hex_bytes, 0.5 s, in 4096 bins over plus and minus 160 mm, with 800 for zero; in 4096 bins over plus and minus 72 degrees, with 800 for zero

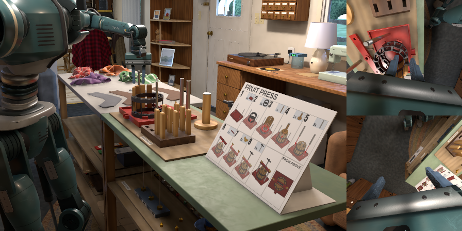R -192 -1 951, 0 100 0, 24 0 97, 110. L -148 317 1646, 0 100 1, -100 0 -8, 30. Base. Camera 519, 0 28 96, 100 -1 0

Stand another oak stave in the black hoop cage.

800800800800800800000D5C5638628058066C2BA4800800800
